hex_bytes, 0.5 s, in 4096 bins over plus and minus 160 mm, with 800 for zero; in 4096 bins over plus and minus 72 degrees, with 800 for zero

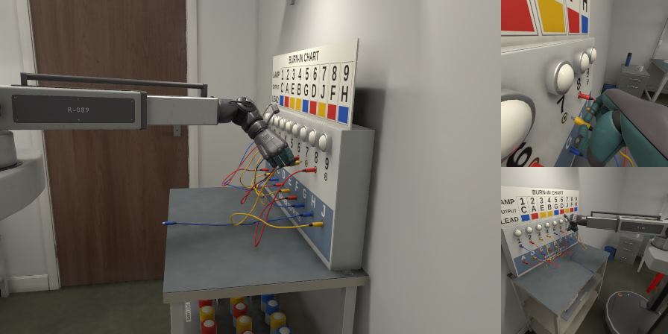R 132 248 1049, 59 80 13, 21 0 -98, 0, tips 19 38 104, 19 58 103, 7 32 70, -8 29 63, -17 31 56. Base. Camera 469, 1 23 97, 100 -2 0

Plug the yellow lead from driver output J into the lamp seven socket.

84280685A8266AC7B9FFF800800800800800800800800800800800800800800800800800800
